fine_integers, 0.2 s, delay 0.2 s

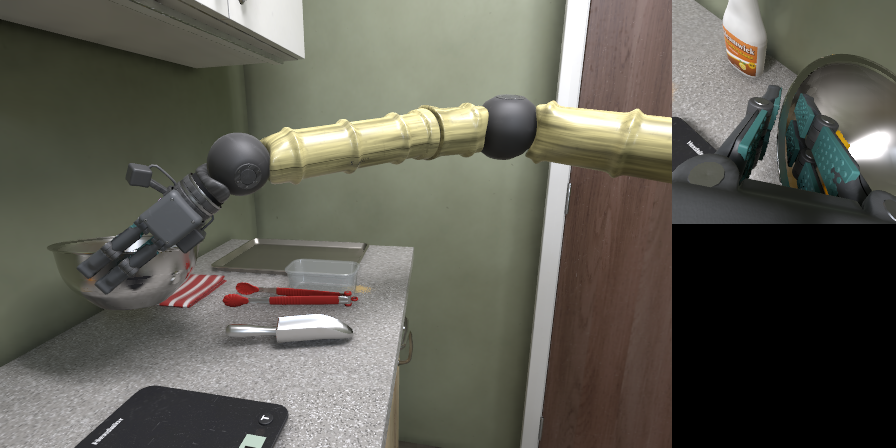R 685 600 179, 24 78 -57, 95 -30 -2, 18. Camera 101 579 354, 84 -49 -24, -52 -86 -3
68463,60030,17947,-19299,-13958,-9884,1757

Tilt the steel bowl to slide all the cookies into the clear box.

69019,58152,20223,-21507,-10909,-9765,0
